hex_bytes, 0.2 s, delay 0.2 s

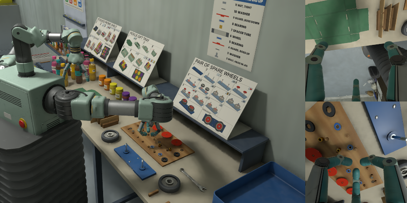R 14 849 1266, -1 100 0, -91 -1 42, 22, tips 0 -19 133, 16 9 133, -16 10 133. L -420 673 1599, 0 100 0, 84 0 -54, 142, tips 0 82 147, 71 -41 147, -71 -41 147. Base. Camera 923, 2 46 89, 100 -4 0

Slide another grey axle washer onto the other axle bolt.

74B7868EF800800800D93800800800800800800800800800800800800800800800000800800800800800800800800800800800800
